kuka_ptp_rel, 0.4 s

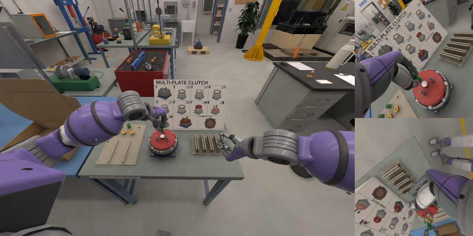R joints 89 57 -108 128 49 -44 -125, 410 -91 1021, 75 57 -33, -36 -6 -93, 14, tips 14 23 124, 24 50 125, 7 52 125, -10 43 56. L joints 39 52 -39 126 38 -79 41, 416 180 1022, 0 0 -100, -98 21 0, 12, tips 16 -32 124, 24 -59 125, 6 -58 126, -10 -43 56. Torso joints 539. Base. Head 14 45. Camera 83 19 1437, 69 17 -70, 24 -97 0

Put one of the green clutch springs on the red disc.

R: GRIP(13.6)
L: PTP_REL {A1 0.23, A2 -3.76, A3 -2.45, A4 1.69, A5 -3.95, A6 -3.39, A7 2.64}
L: GRIP(0.0)
L: SET_thumb({thumb_x -1.7, thumb_y 3.5, thumb_z 0.8})
L: SET_index({index_x -0.8, index_y -1.5, index_z 0.5})
L: SET_middle({middle_x 0.1, middle_y -1.6, middle_z 0.2})
